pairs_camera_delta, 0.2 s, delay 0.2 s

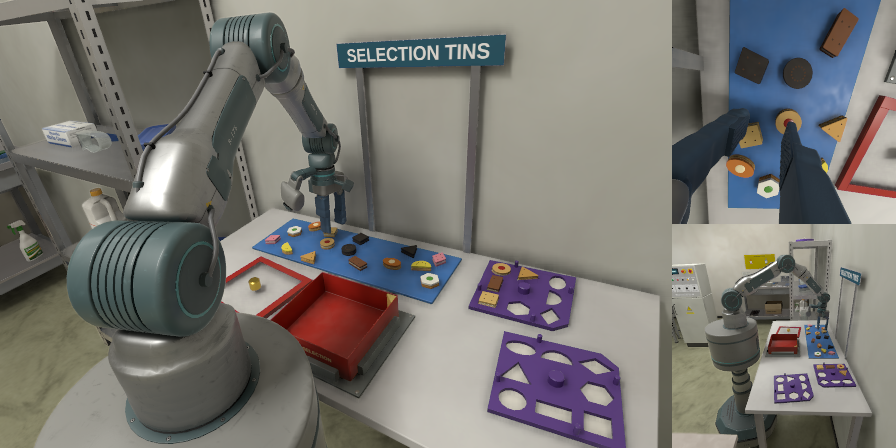R -24 9 1138, 6 90 43, -68 35 -64, 44. Base. Camera 611, -11 -87 -48

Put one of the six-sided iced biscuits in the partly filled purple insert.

position x=-81 y=-9 z=+47 rotation rx=-0.3 ry=-2.9 rz=-1.4 | base forward=+0 left=+0 turn_left=+0.0
